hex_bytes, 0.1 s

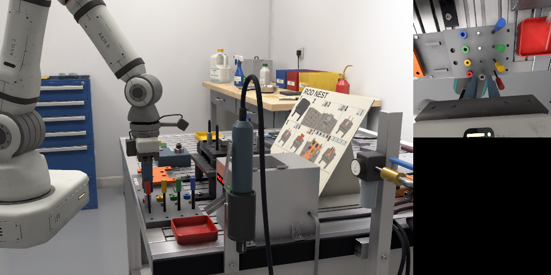R -141 320 955, 0 100 0, 25 0 -97, 21. Camera 1190, 0 21 98, 100 1 0

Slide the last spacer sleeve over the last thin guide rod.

80180084C800800800CDA
